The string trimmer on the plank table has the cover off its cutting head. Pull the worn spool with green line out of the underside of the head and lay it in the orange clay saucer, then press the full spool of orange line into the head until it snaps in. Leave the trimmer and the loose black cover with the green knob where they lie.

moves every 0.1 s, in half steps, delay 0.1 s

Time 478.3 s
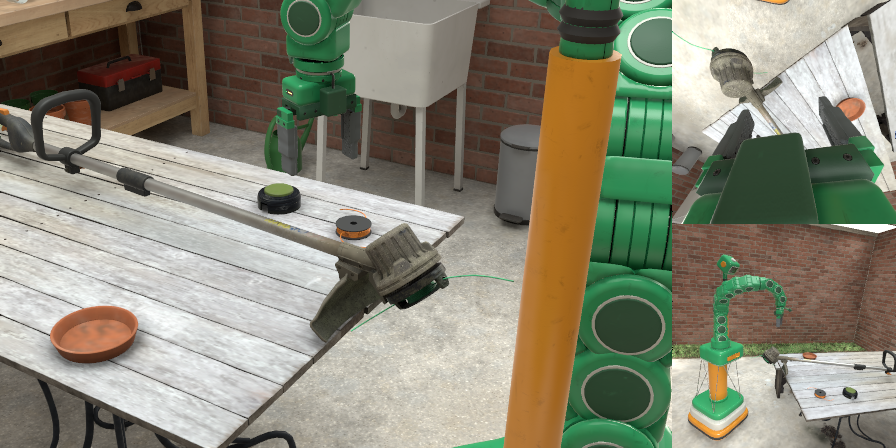C526 R494613533501600503416503445094e553531504

hold
R506502508504504502500
R516508518512510502500
R526510528518518504500
R532508536524524508500
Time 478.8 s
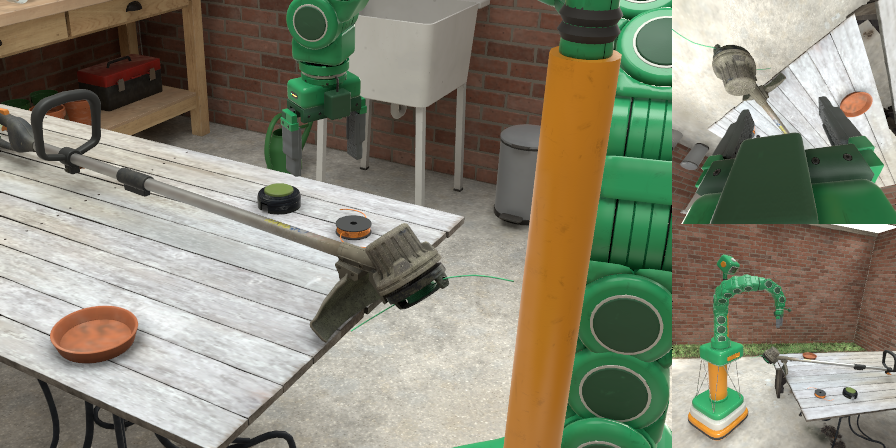C526 R496615536501600509414505450094e555531503

R538506546528530510500
R544504552530536514500
R552504558532542516500
R558504562532544518500
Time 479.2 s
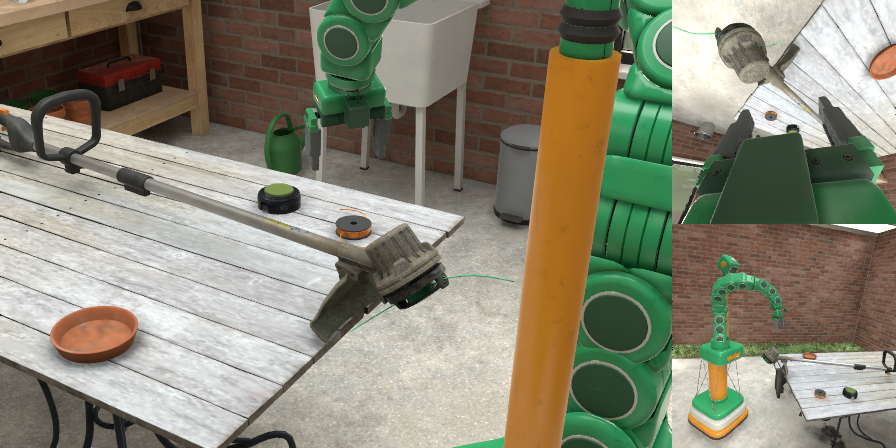C526 R505617547498595531404506474094e562528497

R562506566530544522500e520492466
R564512566528544524500e512496474
R564518566524542524500
R566528564518536524500
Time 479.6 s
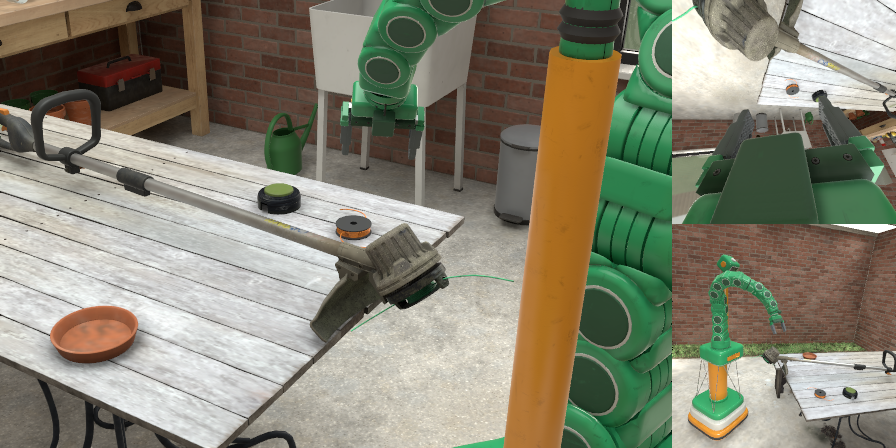C526 R518619561498585552401493508094e564526489

R564530562514530526500
R560540556510524528500
R556552550506518530500
R552556548502512532500
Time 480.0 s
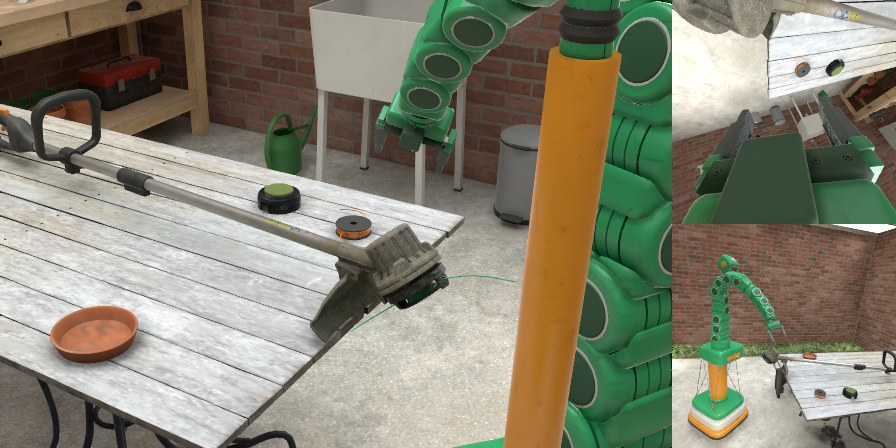C526 R532628574494580560408473528094e561527489

R546556542500506534500
R542558536500502536500
R542562532500500538500e554548560
R542566528500500544500e606562571
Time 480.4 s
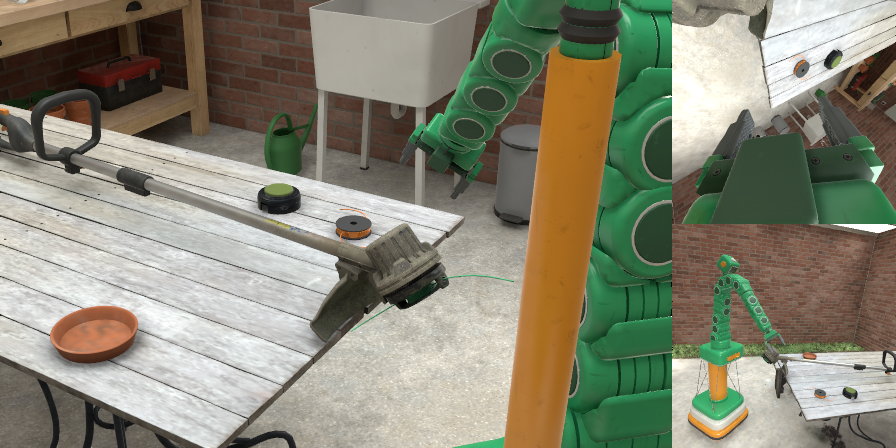C526 R543643583475576560421447533094e569538503

R544566528502500548500e650580573
R542570516500500548500
R536572500496502546500
R530574490492504544500
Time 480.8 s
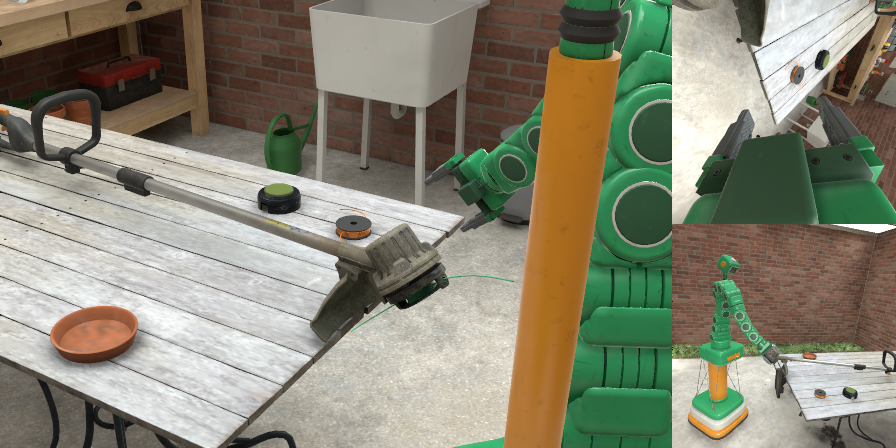C526 R550657586453565561442426534094e593551514

R524572480486504546500
R520574470480506548500
R518568466476508548500
R518562462472506546500
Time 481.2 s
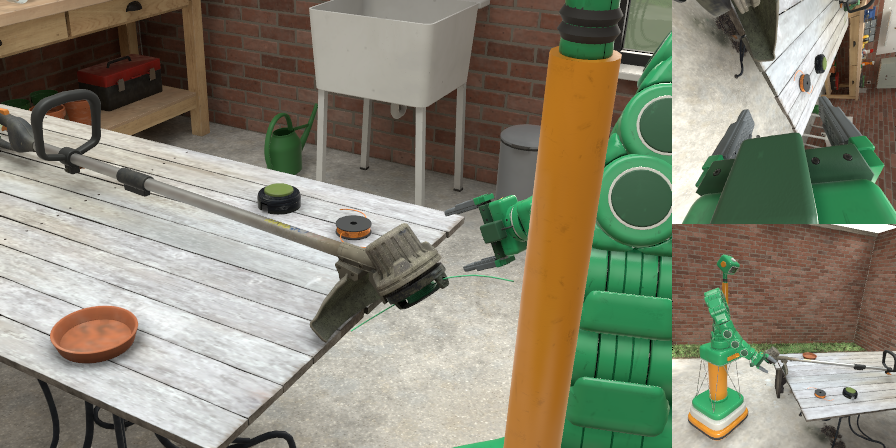C526 R555672581436551557472415545094e621575521

R516552460466506546500
R516540460462506544500
R514528464460504540500
R512518466458500538500
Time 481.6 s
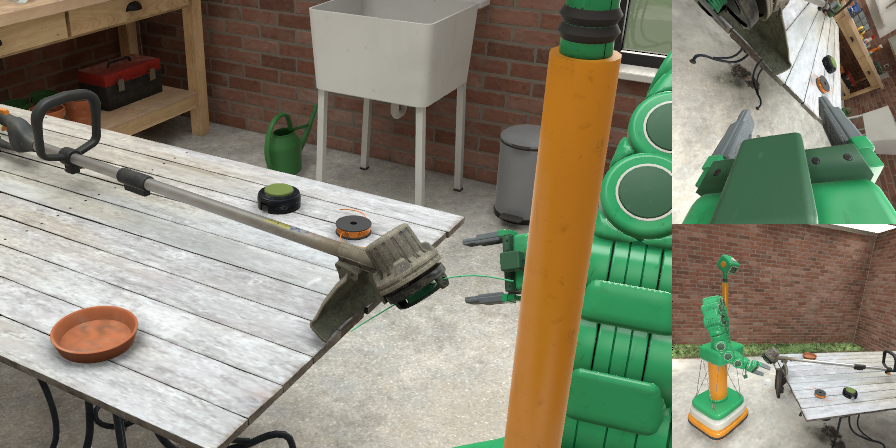C526 R559683572422540548503426568094e632591526

R510514464456498536500
R508510462454496534500
R504504462452494532500
R502502462452494530500
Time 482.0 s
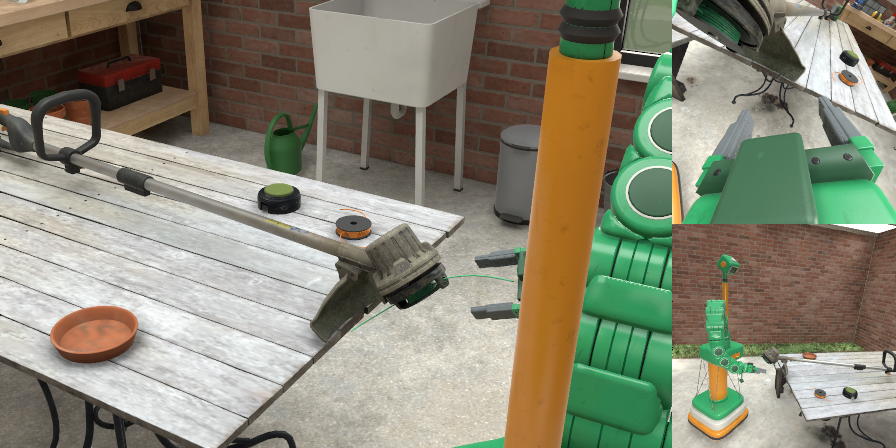C526 R561685563410531532519462590094e632597534

R500502462450492528500
R498500460450490528500
R498496460450488528500
R500494462452486526500
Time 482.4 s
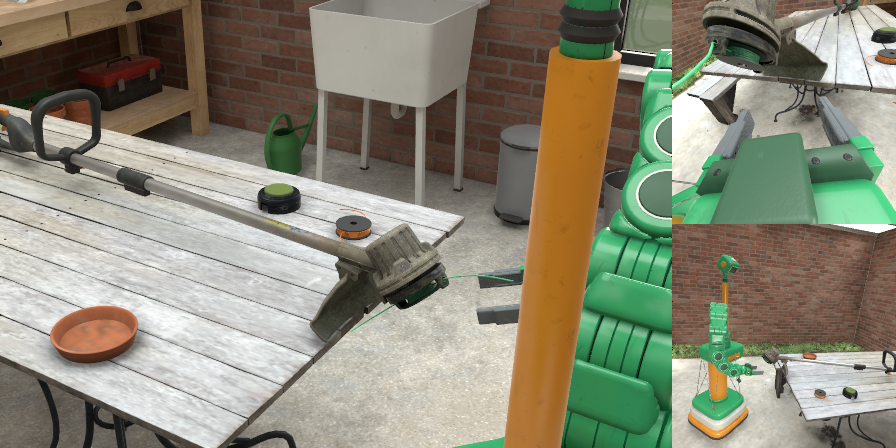C526 R561685555404522517517498599094e632602538

R500494466456486524500
R500492468458488524500
R502492476464490522500
R502492482472490520500
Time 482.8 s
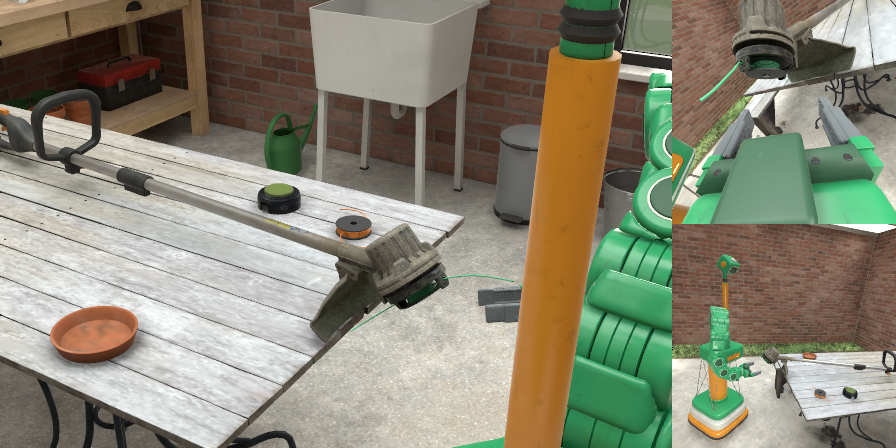C526 R561683547400507502504533594094e633610543

R502494488480492516500
R500494490486496512500
R502498494492498506500
hold
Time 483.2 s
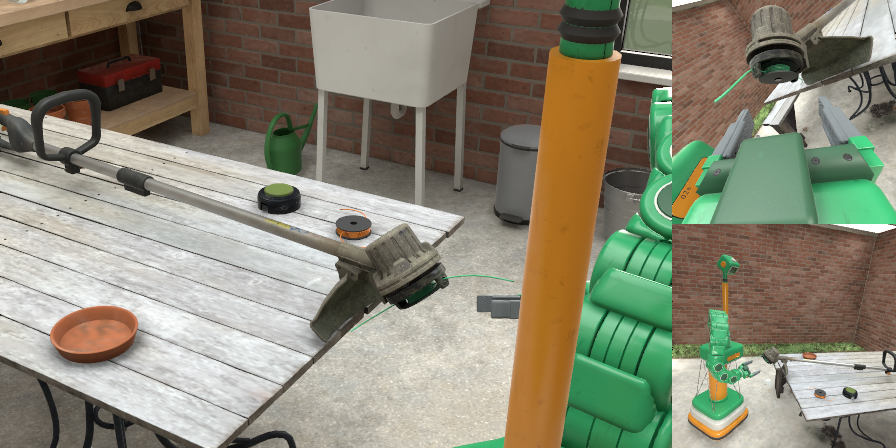C526 R561682544400496497496546589094e635617544

hold
hold
R488502498500502500500
R474502496
R464502492500502500500
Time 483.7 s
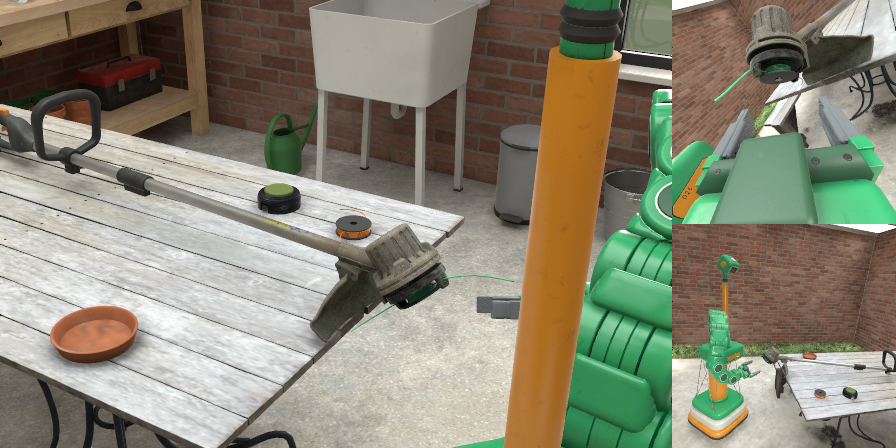C526 R560682544400495498496547588094e634618544

R456502492500504500500e474506506
R448502492500504500500
R442498494
R440492494500502500500
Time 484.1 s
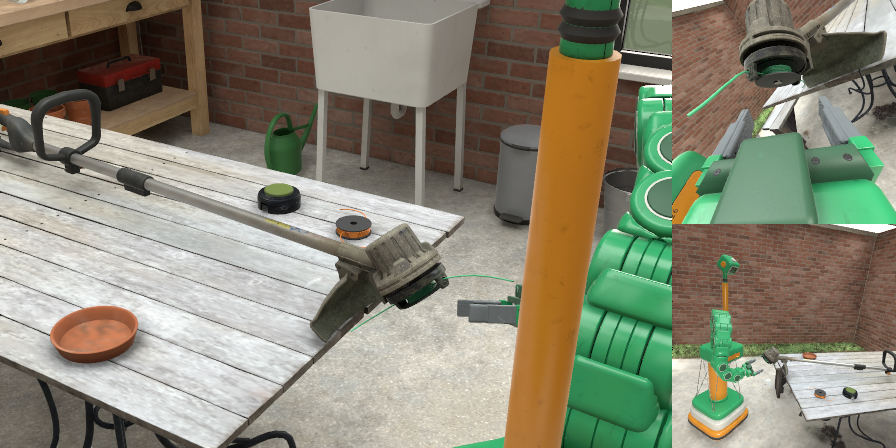C526 R549683543400495500498547588094e625619547

R444488496
R454484502500502500500
R464482506
R474482508
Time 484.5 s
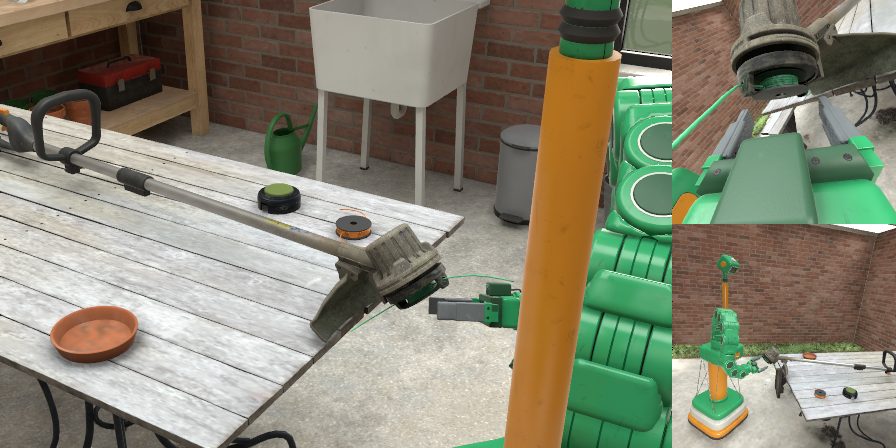C526 R537680543400496502499547588094e615616548

R484484506
R490490504
R496494502
hold
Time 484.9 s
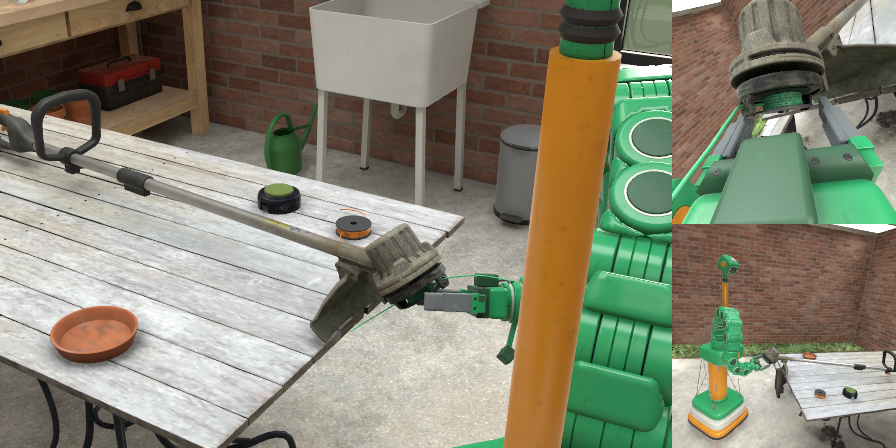C526 R534677544400496502499547588094e612614549

R500498500500500502460
R500500500500500500460
R500500500500500500460
R500498500500500500460
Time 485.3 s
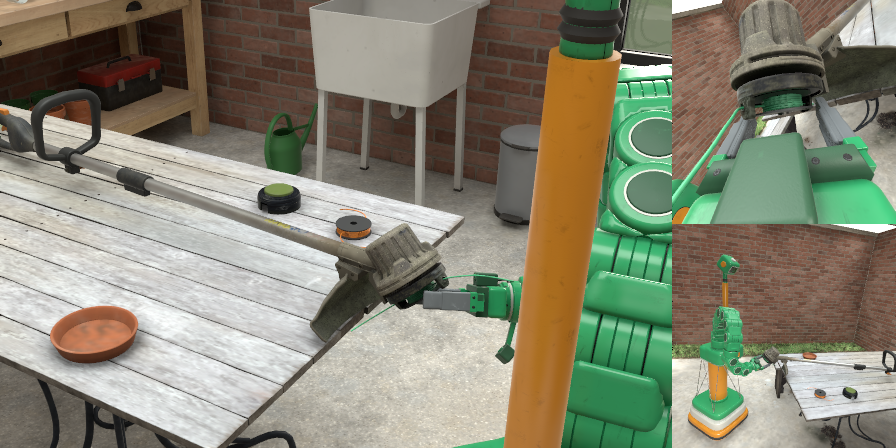C526 R534677544400495502499547588080e612613549

R500500502500500500490
R500500502500500500490
R500500502500500500490
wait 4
R504504500
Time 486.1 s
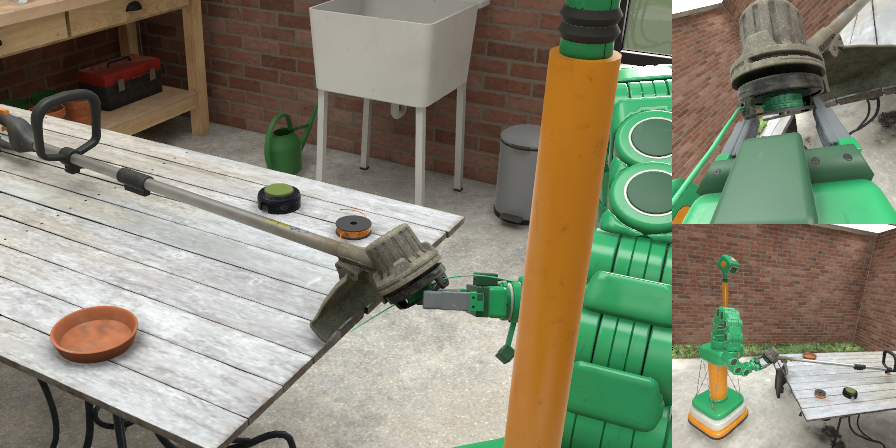C526 R534677544400495501499547588078e612614549

R508510496
R510516492
R512518490
R516520490500500498500
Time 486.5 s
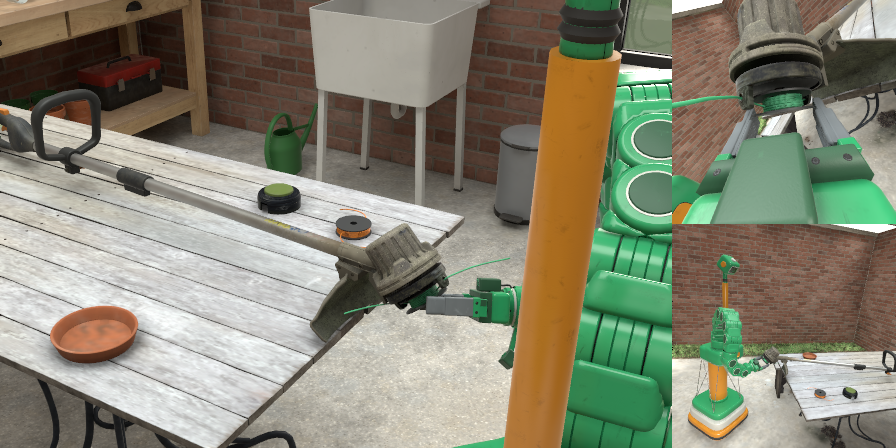C526 R535680543400495501499547588078e613616549

R518522488498500494500
R522522486492500486500
R524522486486498478500
R526520486484496472500e500450484
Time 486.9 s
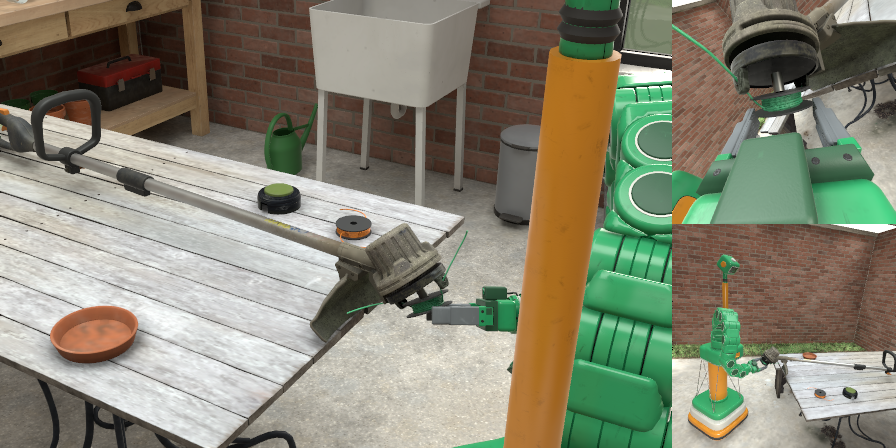C526 R539684540400503502503552586078e616615547

R520514488482496470500
R518512488480496466500
R518512486480496464500
R520510488480496464500
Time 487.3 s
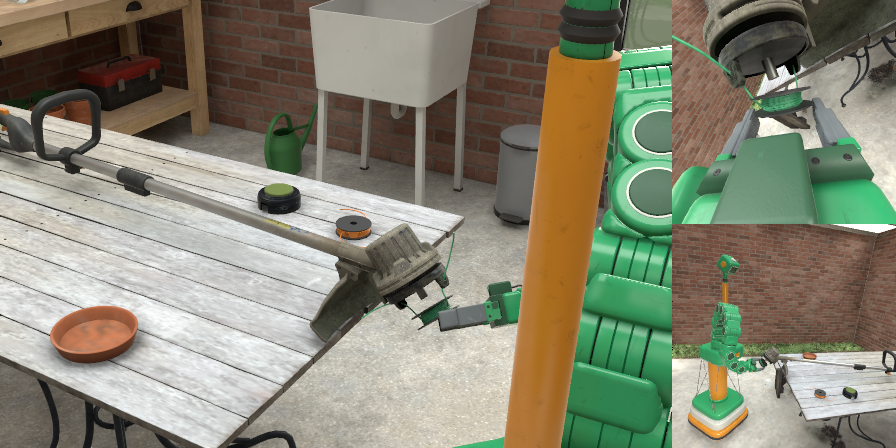C526 R542686538403522499513560579078e612605544

R520510488478496464500
R518508488480496466500
R516508488480496464500
R518508488478496464500
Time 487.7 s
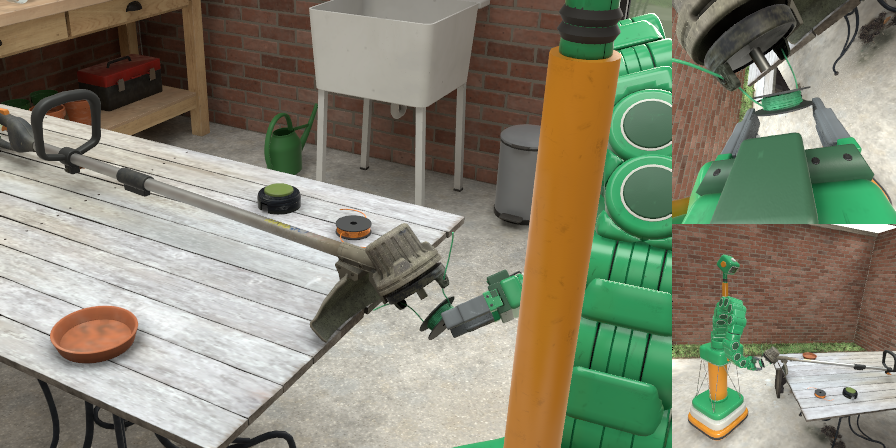C526 R546687536412547491529568568078e597587541

R518506488478496464500
R516506488480496464500
R516506488480496464500
R518506488480496468500
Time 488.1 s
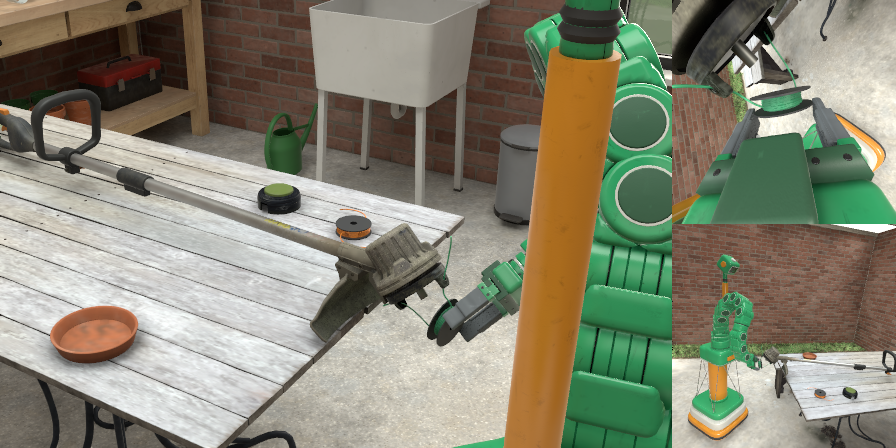C526 R549687534426565480544568558078e579578537

R516510488482498472500
R516518486486498476500
R518528484490498482500
R516534486494498490490
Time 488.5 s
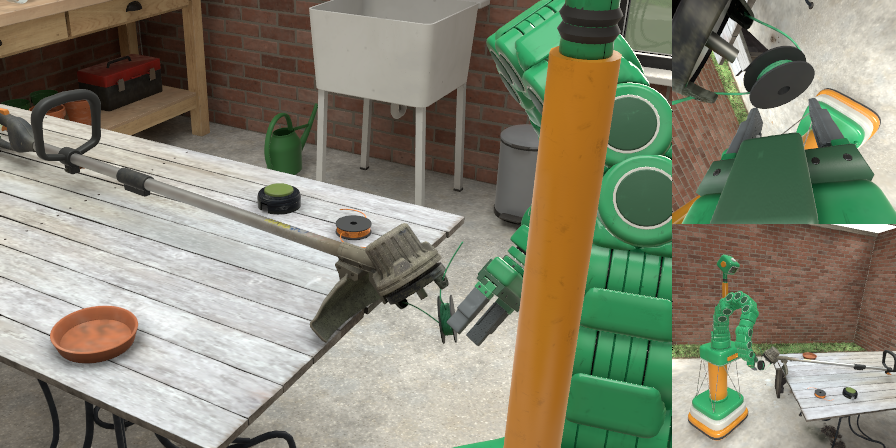C526 R552690532437573472554566551068e570579536

R512534490498498496460e510522514
R506522494500500498460
R502506498500500498460
R500500502502500498469
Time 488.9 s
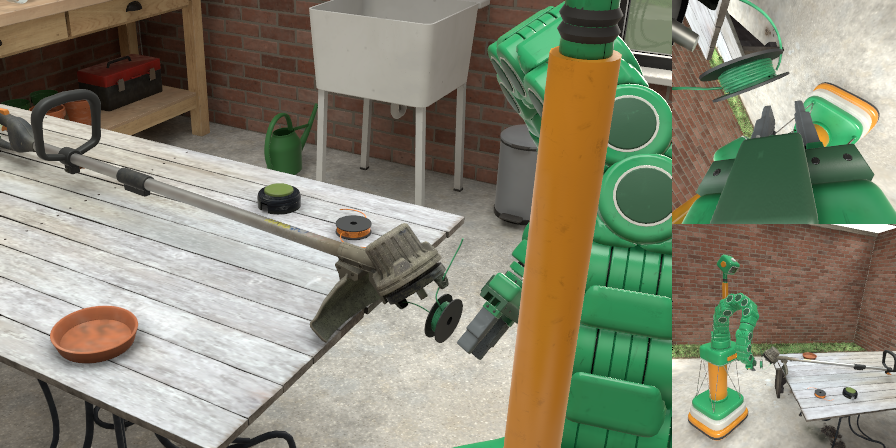C526 R553695530438573471555566551024e572582538

hold
R500500500500500500500
R498498500502502504540
R496494504506506510540
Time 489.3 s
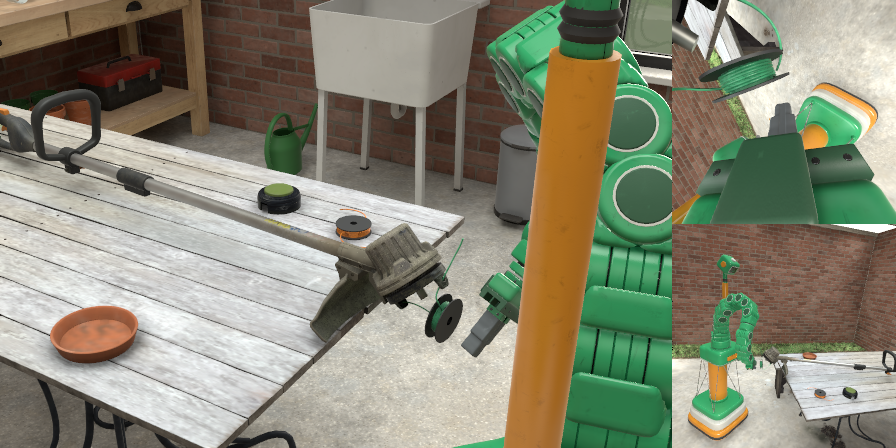C526 R553695530438573473555566551000e572582538

R492490506512510516540
R490488508514514522540
R490486508516516526540
R490484508516516528540
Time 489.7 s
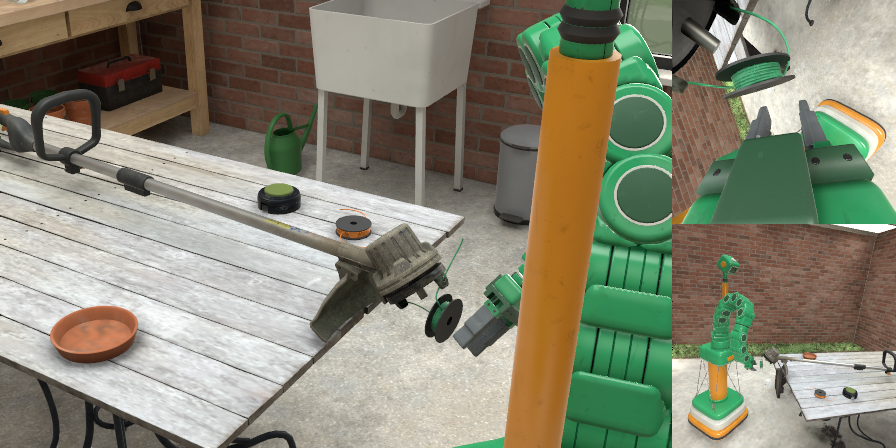C526 R551693532425565487550569553057e586582538

R490484508516516526538
R492486508516514524500
R494488506514514524500e578530491
R494488504512512520500e568530492
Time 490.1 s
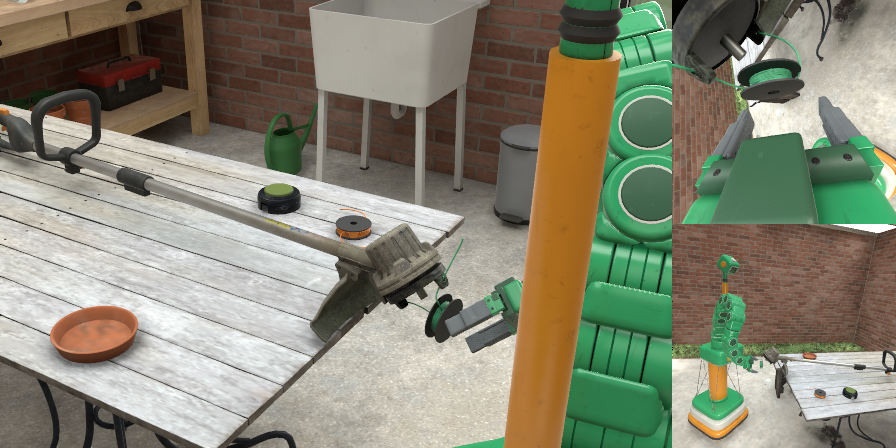C526 R549689533413550503543571556094e604588536

R496490504508508514500
R498494502504504508500
hold
hold
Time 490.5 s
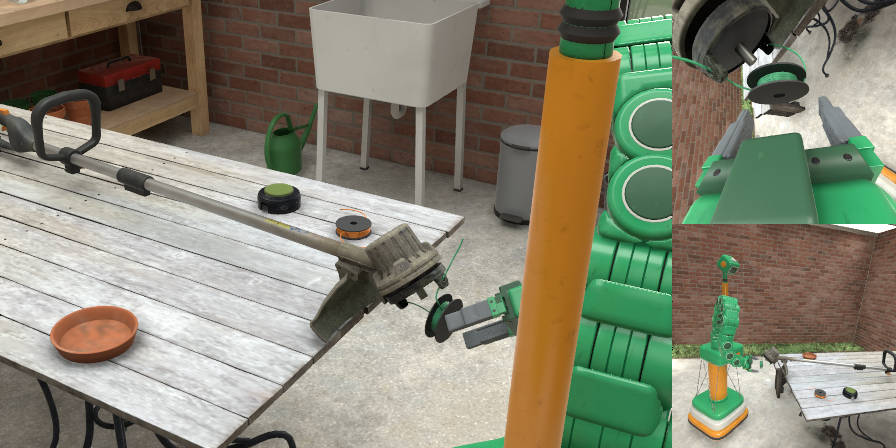C526 R548688534410543509540571558094e610591535

R494500504500500498500
R488498508
R484498512502498496500
R484498514
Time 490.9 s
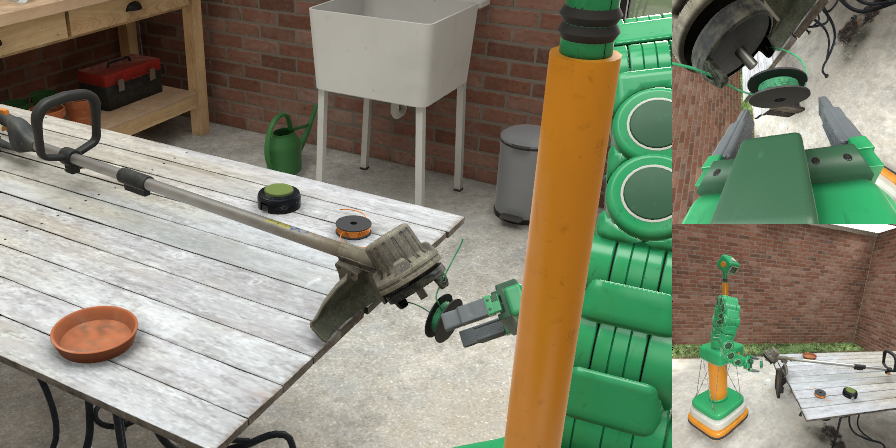C526 R546688535411544509541571558094e608590535

R484496512500500496500
R484498510500500496500
R486498510502500496500
R488498508
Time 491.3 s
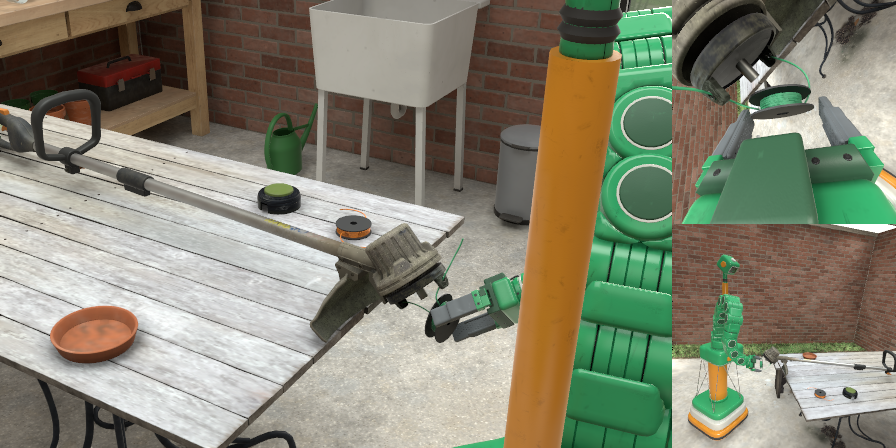C526 R543688538412547509543569559094e604588536

R492500506500500498500
R494500504500500498500
hold
hold
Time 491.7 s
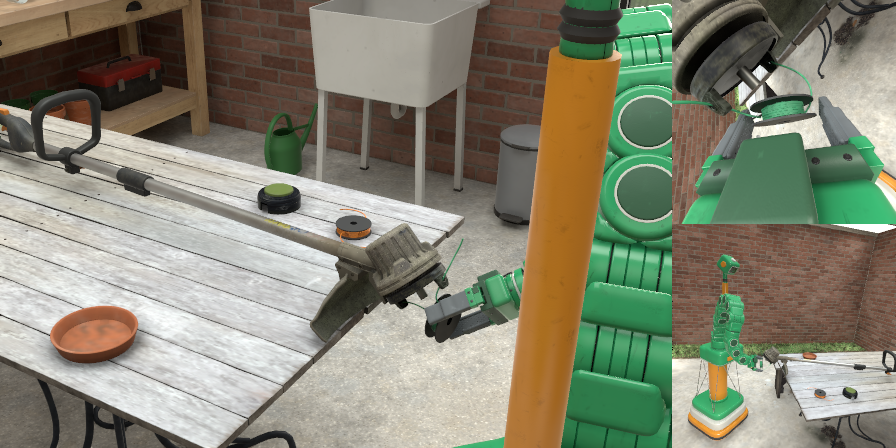C526 R541687539413548509544568559094e601586536

R500500500500500500460
R500500500500500500460
R500500500500500500460
R500500500500500500490
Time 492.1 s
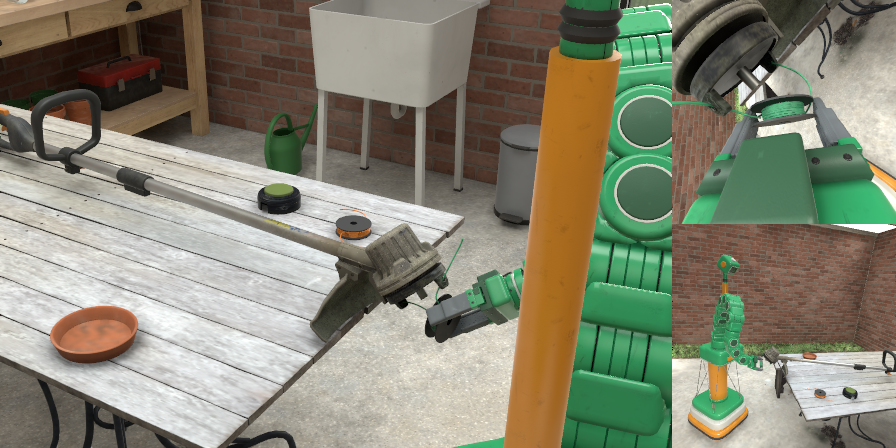C526 R541687539413549509544568559079e601587536

R500500500500500500490
R500500500500500500490
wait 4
R502498498500500502500
R504494496502498508500
R504490494504498514500
R504488492502498518500
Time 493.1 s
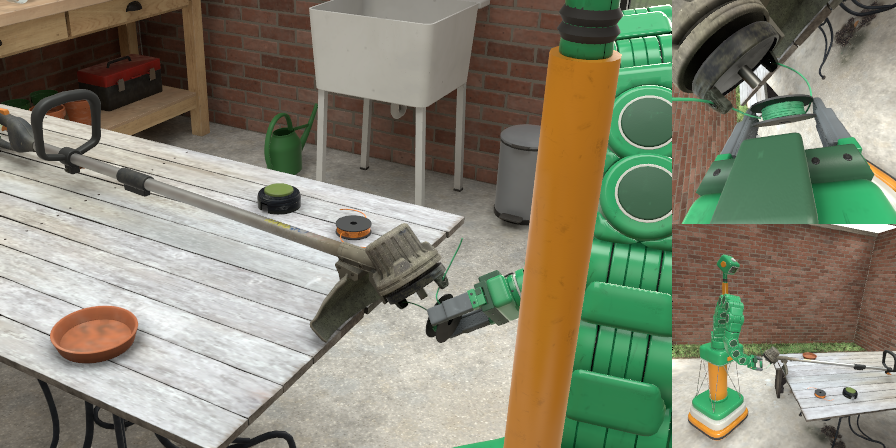C526 R542687539412546509542568560079e602588537

R504488492500496520500
R506488492500496522500
R506486492500498522500
R506488492500496522500
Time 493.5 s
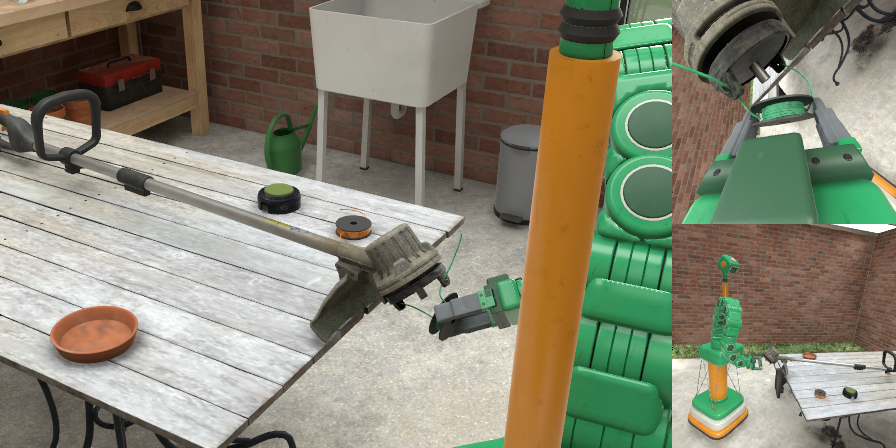C526 R542685537406533507530573561079e608594539

R506488492500496522500
R506486492500496524500e536544512
R506486490500494528500e536552514
R508486490500492528500e532558516
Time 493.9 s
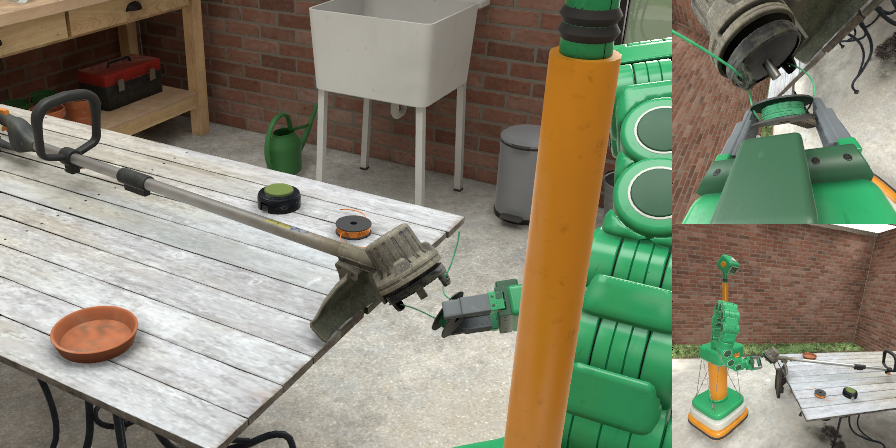C526 R543682535402518504517577561079e614603541

R508488488500490528500e530556516
R498502500500502496500e494490496
hold
hold
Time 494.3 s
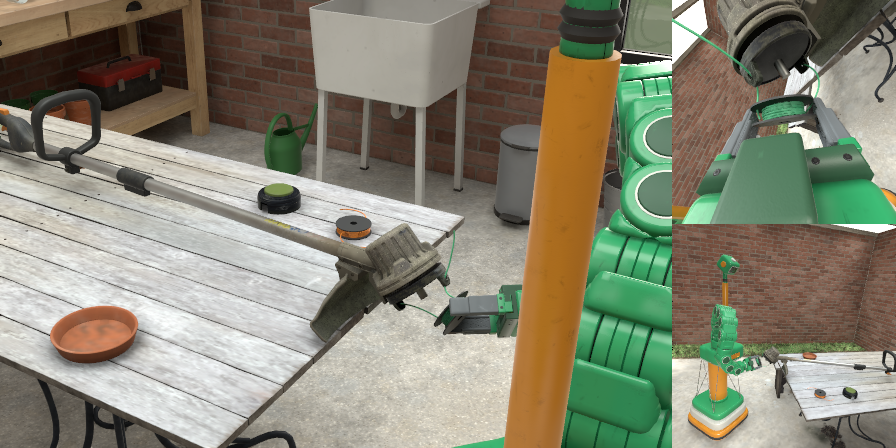C526 R544681535400508503508579561079e617609543

R502498500502498500500
hold
hold
hold
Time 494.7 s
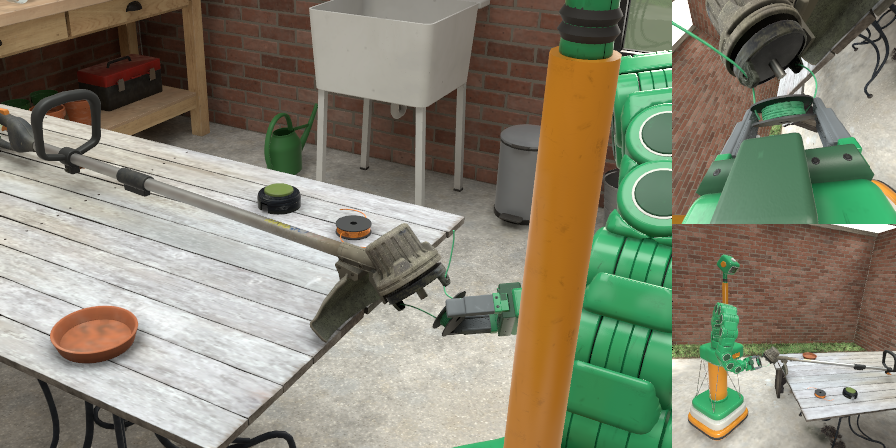C526 R544681535401511503510579561079e616607542

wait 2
R504500498498498496500
R504502498496498492500
R504502496494498492500
R504502496490498492500
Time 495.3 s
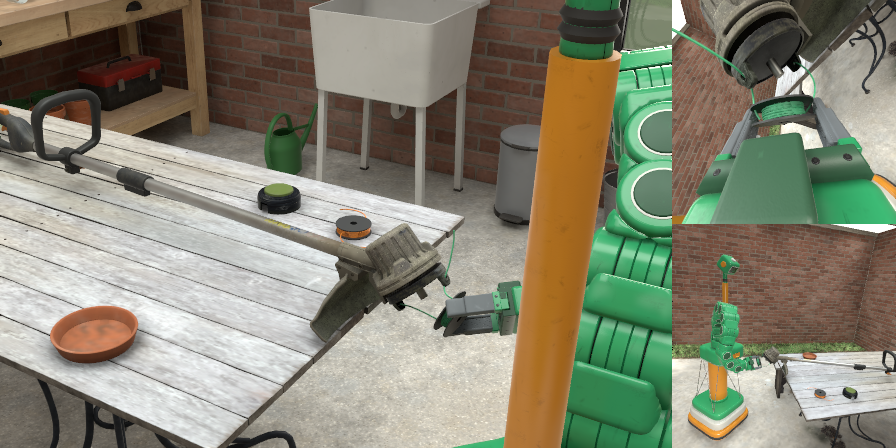C526 R544682535401515502513580559079e615605542

R504502496488498490500
R506504494488498490500
R506504494486500490500
R506504494486500490500
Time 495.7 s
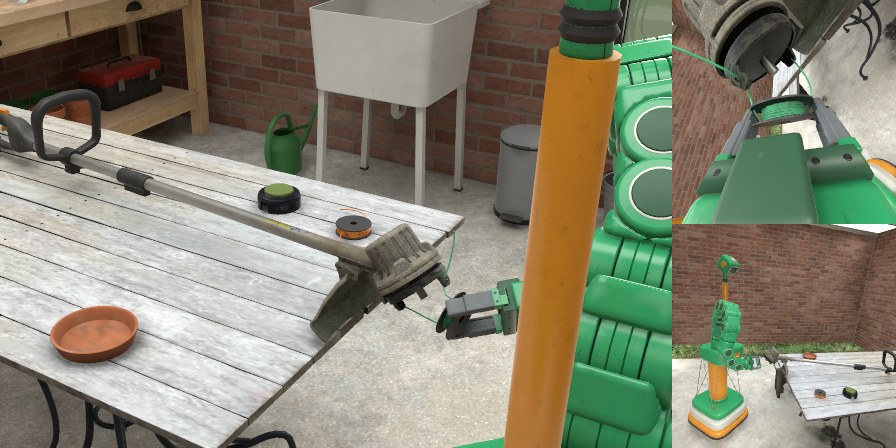C526 R545682534402522500519584551079e612600541

R506502494486500490500
R506502494486500488500
R508502496484500486500
R510502496482500486500
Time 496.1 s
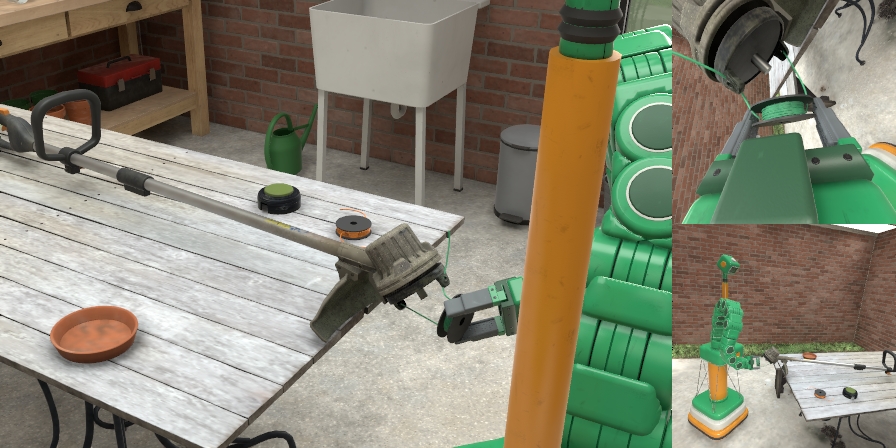C526 R545683533404529497525587542079e607596541

R500500500504500502500
R494498502
R498498500504500504500
hold
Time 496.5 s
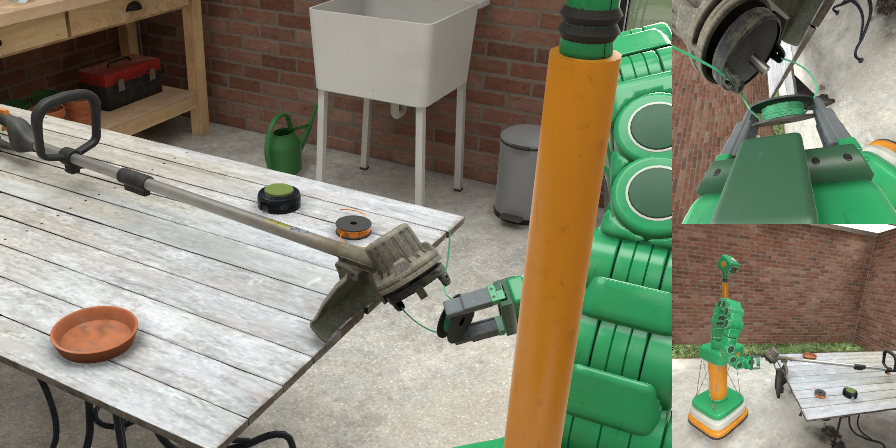C526 R545683533405530497526587542079e606595541

hold
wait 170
R498500500500498502500
R496504504500498504500
R496506506
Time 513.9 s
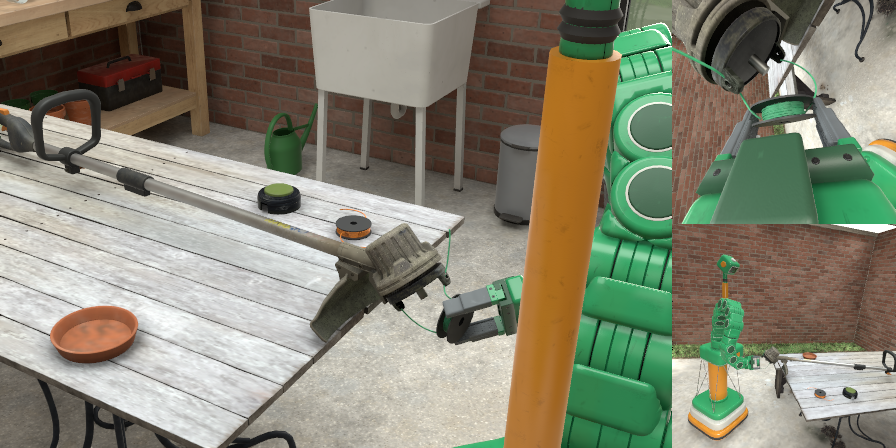C526 R545684534404529496525587542079e606596541

R496504506500498504500
R496504506
R496506508500498504500
R496504508
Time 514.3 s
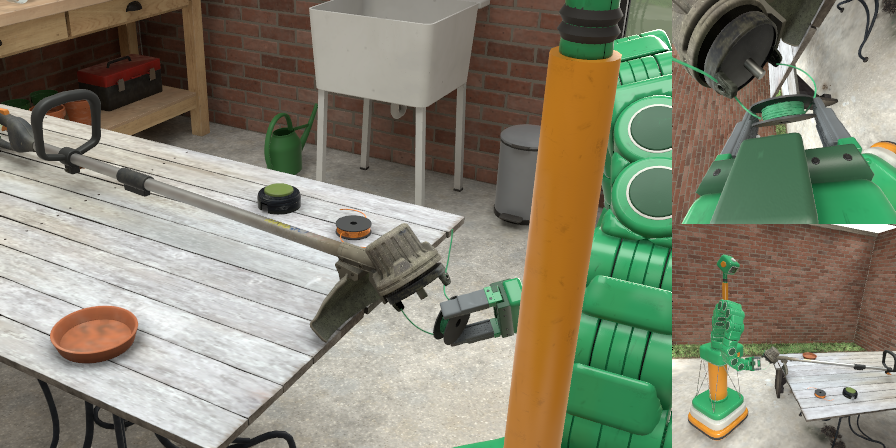C526 R544685535404527495523588541079e606599543

R494504506500498502500
R494506506500498504500
R494506506
R494506506500498502500
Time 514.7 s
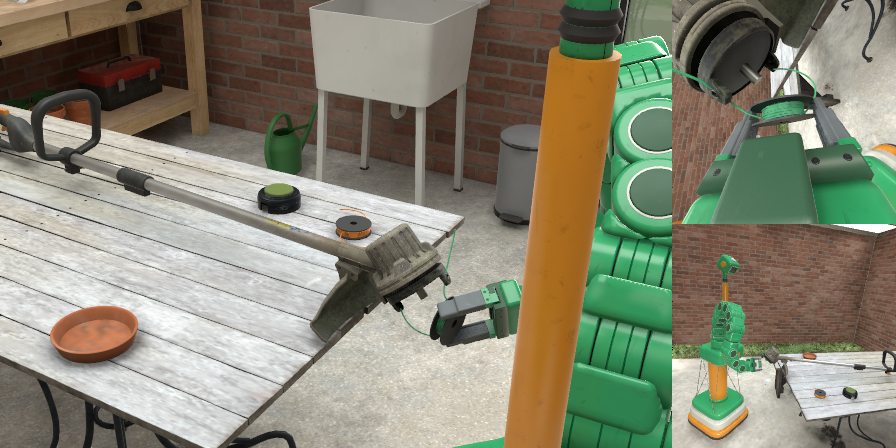C526 R542687537403525493520589542079e606602545

R494504506500498502500
R494504504500498504500
R494506504
R494506506500500502500
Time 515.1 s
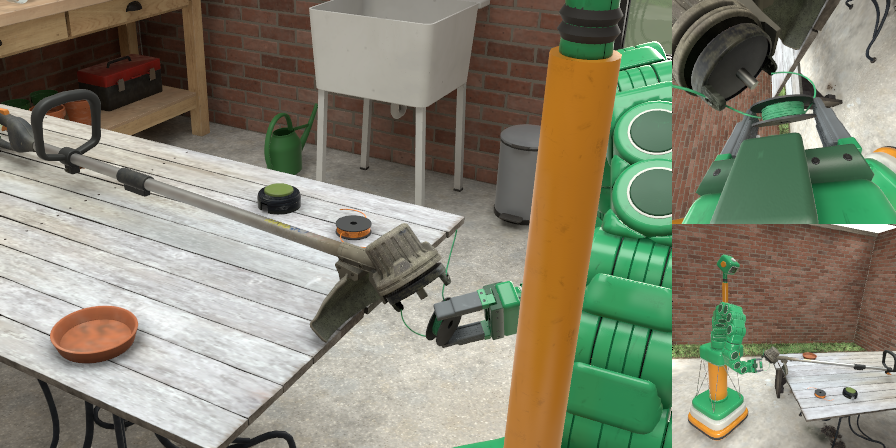C526 R541688538403523492517589542079e605605547

R494504506500498502500
R492504506500498504500
R492506506
R494506504500498502500
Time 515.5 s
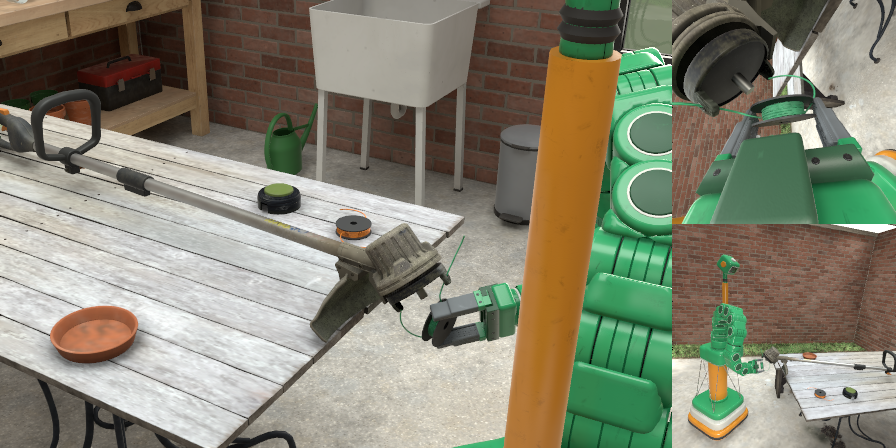C526 R539689539403521491515590541079e605607549

R494506504500498502500
R492506504500498502500
R492508504498498502500
R494508502498498504500
